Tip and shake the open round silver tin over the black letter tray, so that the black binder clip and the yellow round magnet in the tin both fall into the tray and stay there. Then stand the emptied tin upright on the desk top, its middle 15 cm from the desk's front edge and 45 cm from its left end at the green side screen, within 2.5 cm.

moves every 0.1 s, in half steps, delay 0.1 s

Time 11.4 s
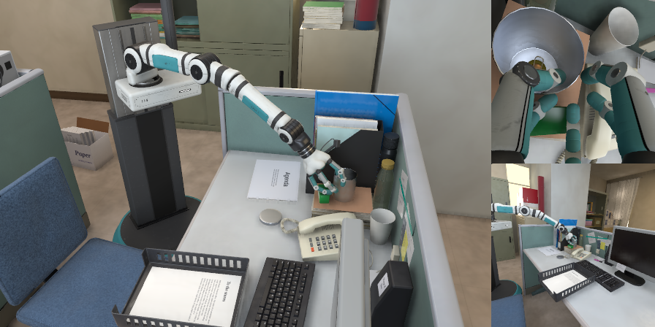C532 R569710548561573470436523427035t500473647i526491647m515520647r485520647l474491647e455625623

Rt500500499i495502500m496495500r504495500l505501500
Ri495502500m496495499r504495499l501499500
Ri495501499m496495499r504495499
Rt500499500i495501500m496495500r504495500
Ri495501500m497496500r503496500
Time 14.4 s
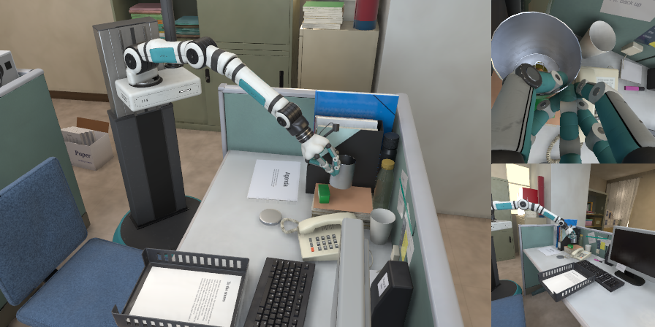C532 R567694547561573470436523427012t500476646i506499646m495502647r501488641l487496642e452610623

R488496493500502500500t501518491r503500499
R476494485497502500500
R458492472495504504500
R441490459492508507500t501518490r502500500
R423488446490510507500
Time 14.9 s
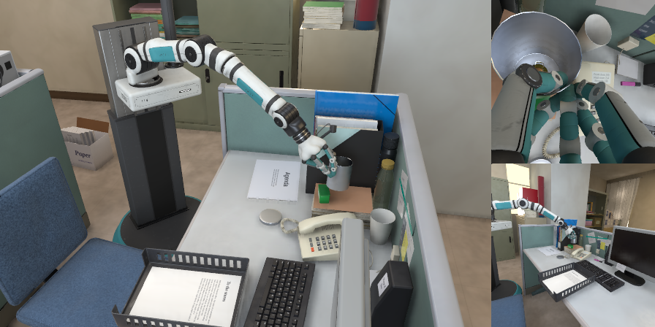C532 R562694543559573467434521427012t500476646i506500646m495502647r501488642l487496642e451607622

R410488437487512508500
R401488428486512509500
R400488427487512511500
R399490429487514511500
R400490427486514512500
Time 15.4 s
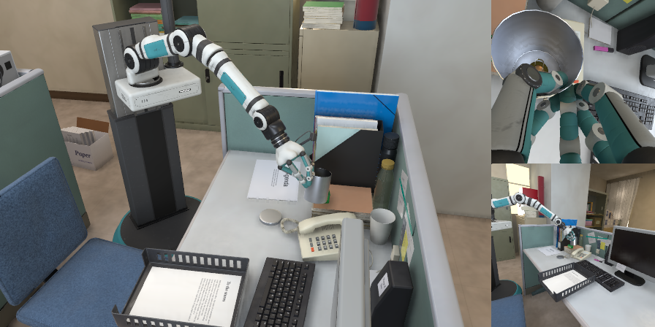C532 R538691526549573453426507433012t500476646i506500645m494504647r501488642l487496642e442596618

R398490426486512512500
R398490426486512509500
R398492426486512509500
R400492427487512511500
R401492425486512512500
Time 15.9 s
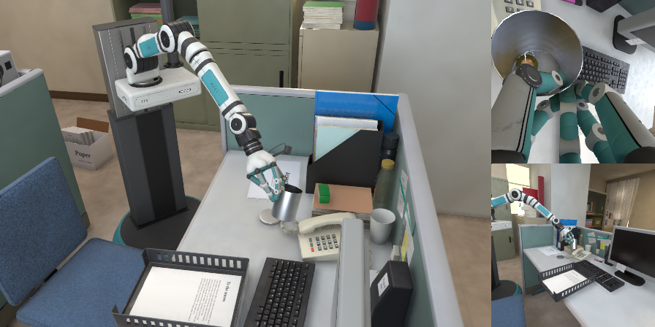C532 R510690506536571439419491442012t500476646i506500645m494504647r501488642l487496642e433592613

R400494427485512511500
R398496426486512509500
R398494426487512511500
R398494426487512511500
R401494425487510511500
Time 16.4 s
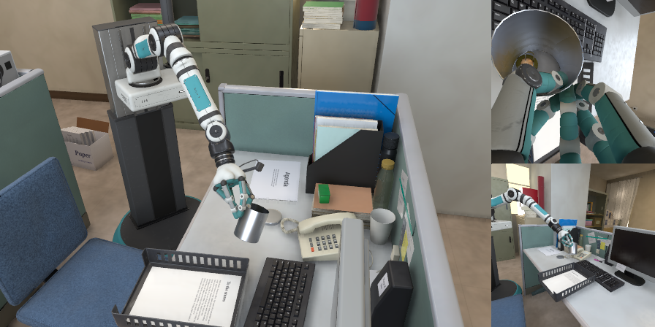C532 R485689488523566429415478452012t500476646i506500645m494504647r501488642l487496642e425593606

R400498427487510511500
R400498427487510511500
R400498427487508511500
R400498427487508511500
R400498427489508512500
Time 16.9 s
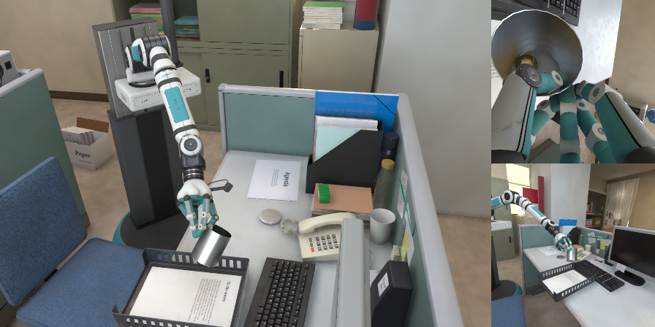C532 R457688467509560420414464463012t500476646i506500645m494504647r501488642l487496642e415600598

R404498428488508513500
R416500436487504515500
R432504448487500518500
R458502462487494525500
R480504476488488531500
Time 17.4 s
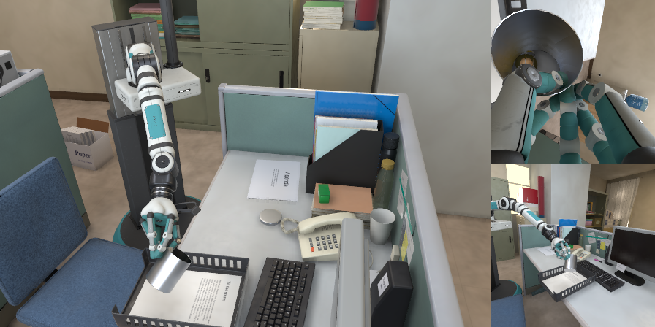C532 R430689447497551414419448472012t500476646i505500645m494504647r501488642l487496642e407615591

R505504489486484537500
R519508501485482541500
R530508510484482543500
R531508512485482544500
R532510514484484545500
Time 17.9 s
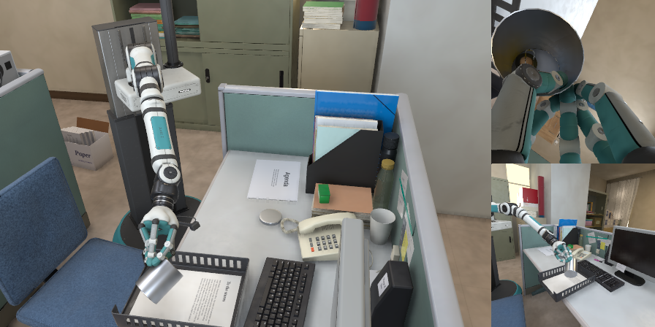C532 R431691444494538408447421470012t500476646i505500645m494504647r500488642l487496642e408623591

R533514516484484545500
R534514518486486547500
R531514518486488547500
R533516519486488547500
R530518520486490547500
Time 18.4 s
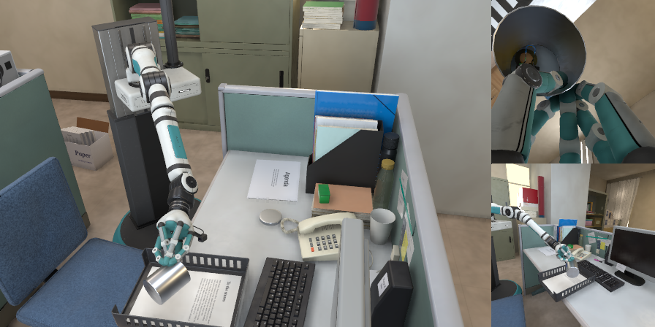C532 R441694447494524403490403477012t500476646i505500645m494504647r500488642l487496642e414630592

R529518521484492545500
R526518522485494544500
R521516518489496539500
R517510515490496530500
R510506510493498520500
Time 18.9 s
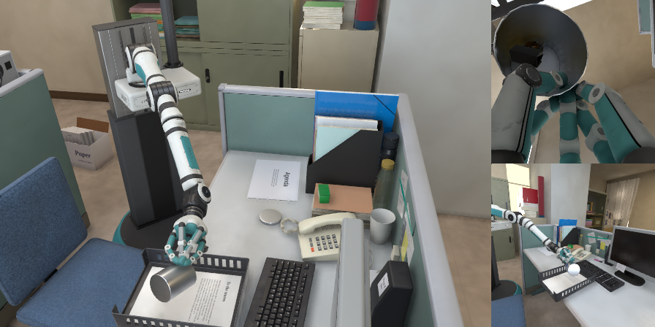C532 R448699451494511401529405487012t500476646i505500645m494504647r500488642l487496642e418641595

R505502506496498512500
R497496498498498506500
R490490493
R500500507
R511510523
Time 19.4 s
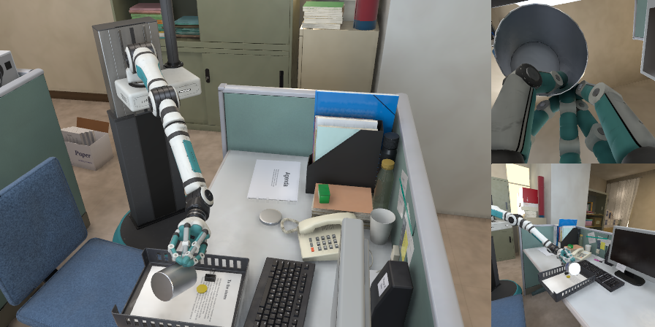C532 R450700452494507400543410492012t500476646i505500645m494504647r500488642l487496642e418645595

R501500508
R488484486
R494496498
R507512520
R507504515
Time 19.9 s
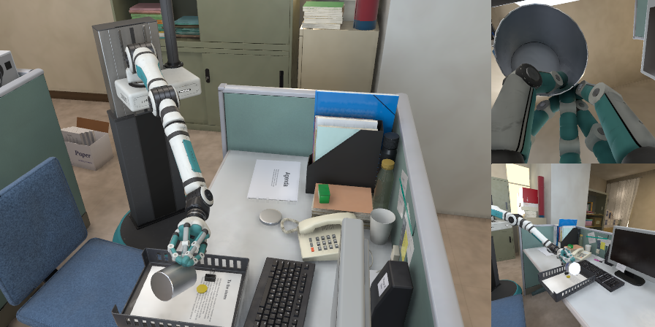C532 R450701452494507400543410492012t500476646i505500645m494504647r500488642l487496642e418644595

R495492496
R490490493
hold
hold
hold
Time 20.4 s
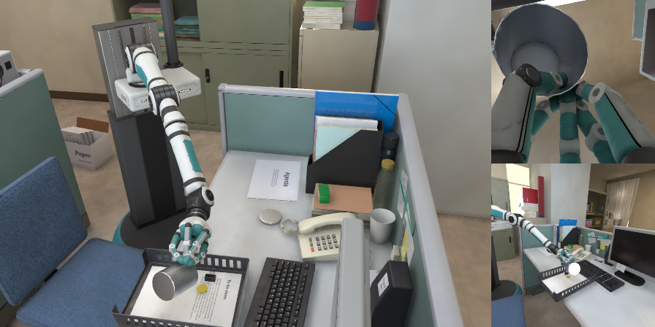C532 R451701453495507400543410492012t500476646i505500645m494504647r500488642l487496642e419643595

hold
hold
R500496507500500507500
R501492516501498516500
R502486528506494526500
R501480540509492539500
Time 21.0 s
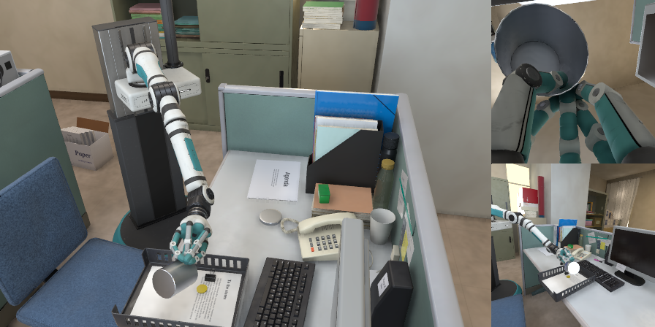C532 R451700455495507400550414491012t500476646i505500645m494504647r500488642l487496642e419640595

R501480550509490549500
R503482554510486554500
R503482554512486555500
R503482554510484557500
R503486554509484556500
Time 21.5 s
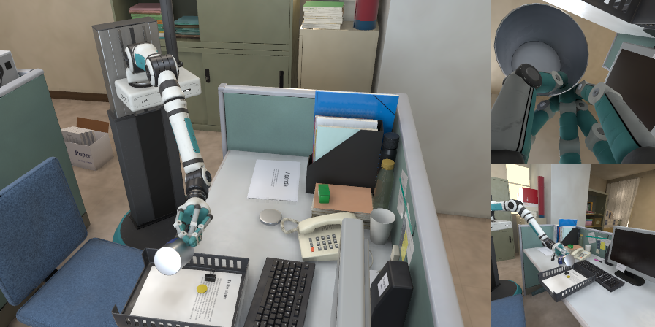C532 R452696467500516401582443491012t500476646i505500645m494504647r500488642l487496642e420616596

R501488553509484556500
R503490554509482556500
R504488552507480555500
R504490552507478555500
R503494554507478555500
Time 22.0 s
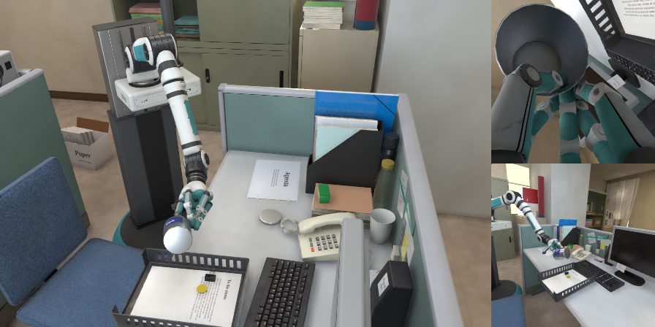C532 R454694483507527404600497506012t500476646i505500645m494504647r500488642l487496642e421599601

R503496554506478554500
R501496553504476552500
R502498551504476552500
R504500552504474552500
R503502554504474552500
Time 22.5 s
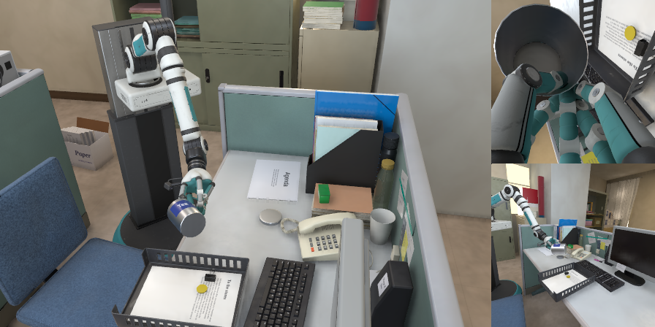C532 R456694498511538408585544529012t500476646i505500645m494504647r500488642l487496642e420588607

R501502553504474552500
R501504553503472550500
R504506552503470550500
R504510552503468550500
R502510551502468548500
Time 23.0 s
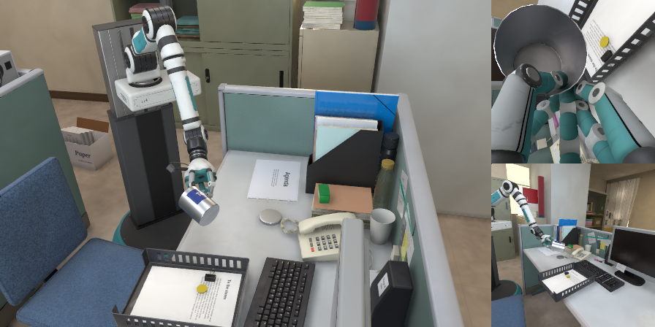C532 R457695511514547413549573547012t500476646i505500645m494504647r500488642l487496642e421580612

R501510553500468547500
R503512554502466548500
R503514554502466548500
R502516551501466546500
R502518551501464546500
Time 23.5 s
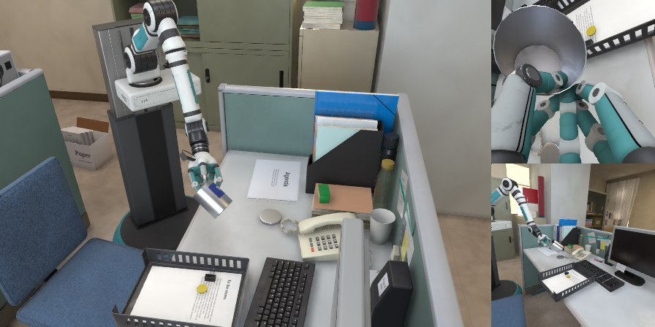C532 R459700527517557420491582556012t500476646i505500645m494504647r500488642l487496642e421574617

R502518551500462544500
R502520551500462544500
R501522553500462544500
R503524554501460543500
R502526551502460541500
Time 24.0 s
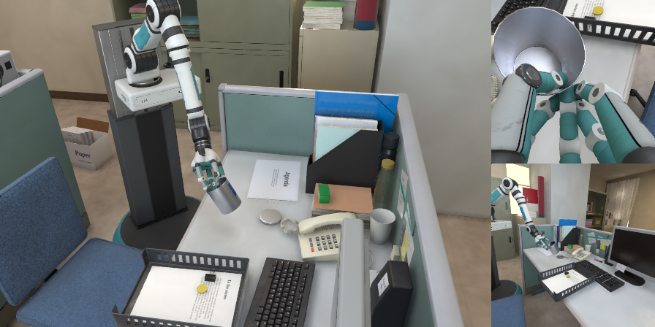C532 R460706540518565426444568546012t500476646i505500645m494504647r500488642l487496642e424572621

R502526551501460540500
R502528551501458540500
R502530551501458540500
R502532548500460537500
R501538540500468530500
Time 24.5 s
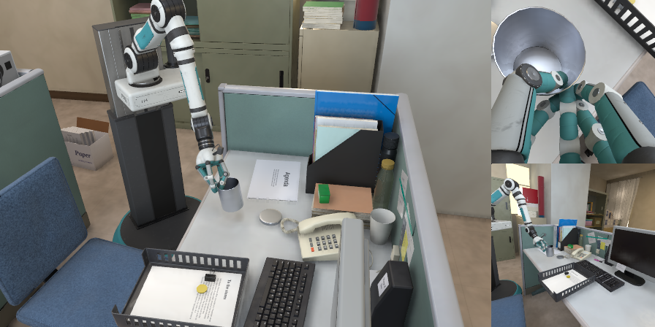C532 R462714554518573434409539518013t500476646i505500645m494504647r500488642l487496642e427573623

R500540530502474521500
R500540517502484511500
R499536509499494504500
R498528503
R497520500
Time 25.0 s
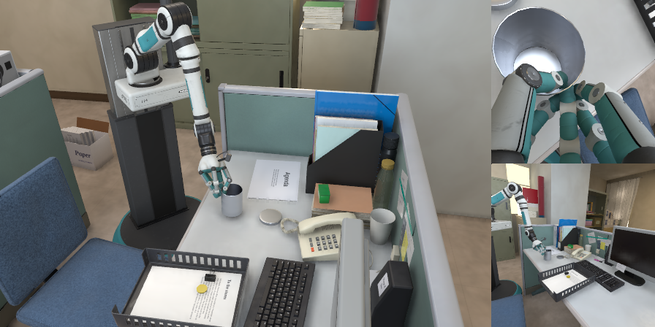C532 R463726561517577438402521499013t500476646i505500645m494504647r500488642l487496642e432579621

R497512500
R497506500
R497506500
R497506500502500501500
hold
hold
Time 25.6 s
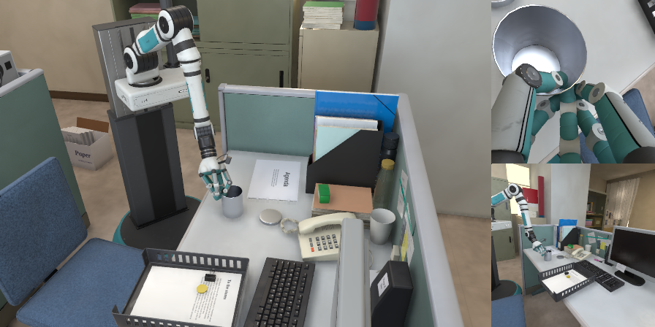C532 R463728561518577438402522499013t500476646i505500645m494504647r501488642l487496642e433582620

Rt501514493i486503490m493484490r501501500l509503495
Rt500505498i495501497m498494497l503501499
Rt500499500i501500500m501500500r500501500l499500500
Rm501500499r499501501
Rt500500499m502501498
Rt500501499i500499499m504503499l499500500
Rt500499499i502499499m504504499r497504502l497499500
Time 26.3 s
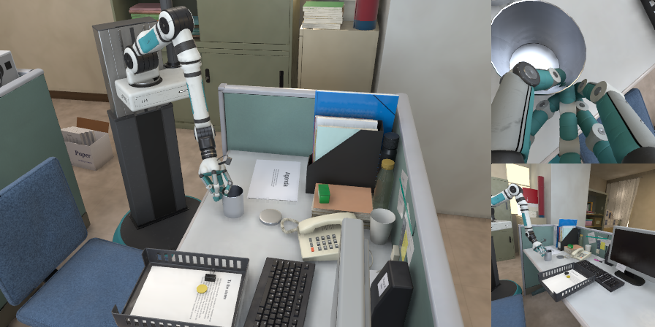C532 R463729561518577438402522499016t500472647i508500646m494506648r501487641l486496642e434582620

Rt500495499i507496500m509507499r492515500l492497502
Rt500490499i514494500m514513502r486526502l486495503
Ri517492501m516512500r486525504l487495503
Rt500496501i514494501m515512501r488523505
Rt500501501r492516504l496498502
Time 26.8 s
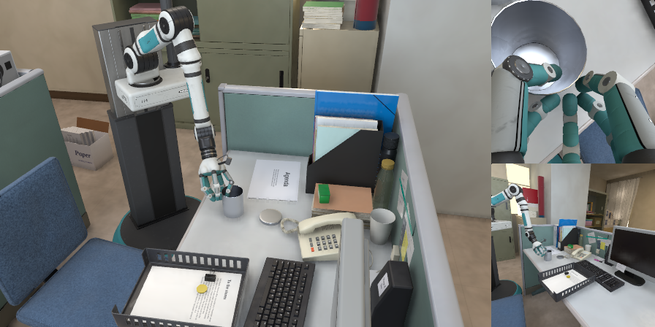C532 R463729561517577439402521499027t500464646i519495646m507516647r491506643l474492645e434582620

Rr495511502l499500501
Rt500503500l501500501
Rt500503500m501501500l502501500
Rt500503500l502501500
Rt500503500
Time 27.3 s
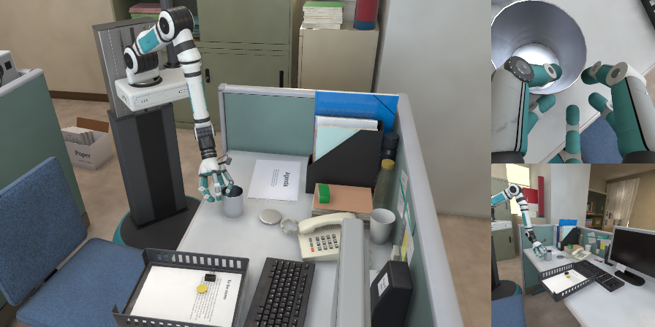C532 R463729561517577438402521499045t500466647i527492647m516523647r483523646l471490647e434582620

Rt500503500
R497496500t500499500i503499500m502502500r499503500l498499500
R497488500t500499500l497499500
R499476502m502502500
R499460502r499501500
R497442500t500499500i502499500m501502500r499501500l499500500
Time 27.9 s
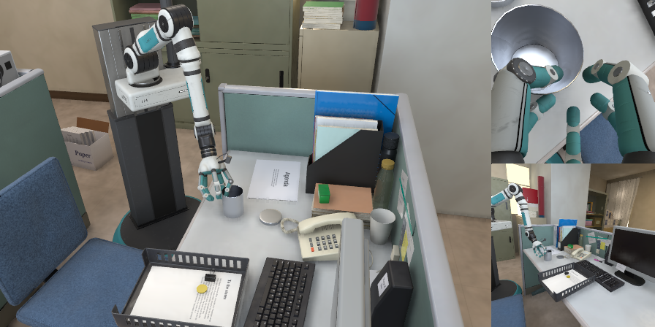C532 R463727561517577438402521499047t500468647i529491647m518525647r482525646l470490647e433580621

R495430506t500496500i505498500m503504500r497504500l496499500
R494424515t500492500i508497500m505507500r495507500l492498500
R491420526t500490500i510496500m506508500r493509500l490497500
R487418535t500489500i511496500m507509500r493509500l489496500
R485422538t500491500i509497500m506508500r494508500l491497500
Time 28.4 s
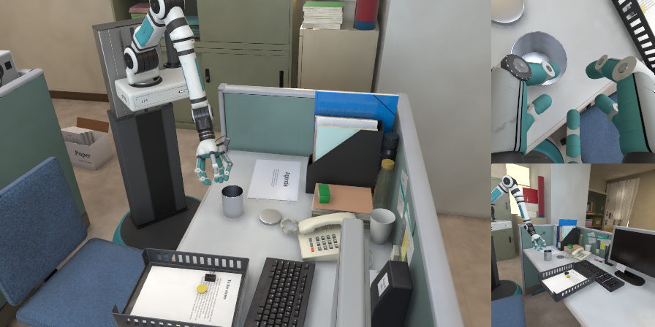C532 R462708564518577438402521499062t500461647i537488647m523531647r477531647l463488647e425565631

R486428537
R490446527l497499500
R493466517
R494484508
hold
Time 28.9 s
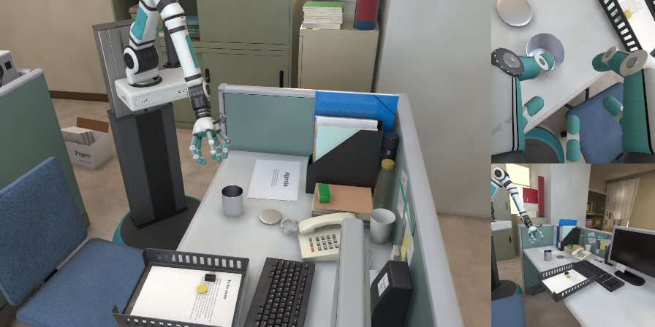C532 R460691573518577438402521499080t500452647i545485647m528539647r472539647l455485647e415553644

hold
hold
hold
hold
hold
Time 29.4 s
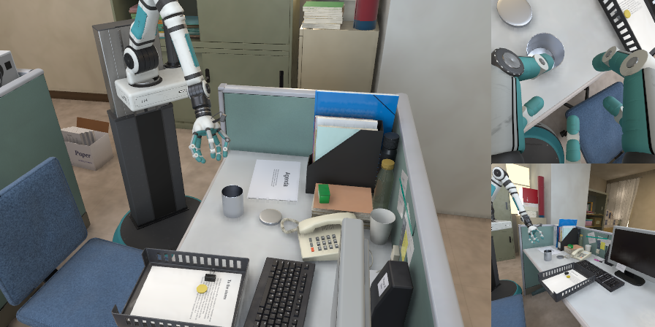C532 R460691573517577439402521499081t500452647i546485647m528539647r472539647l455485647e415552644

hold
hold
hold
hold
hold
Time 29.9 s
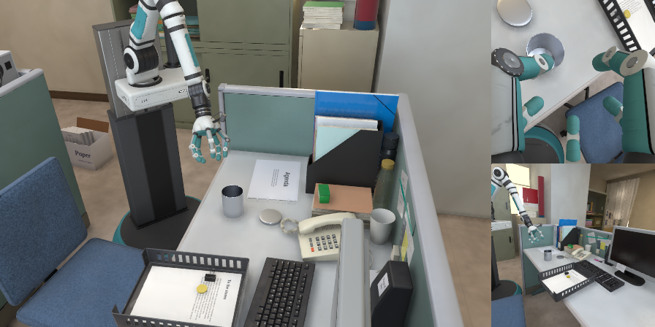C532 R460691573517577439402521499081t500452647i546485647m528539647r472539647l455485647e415552644

done
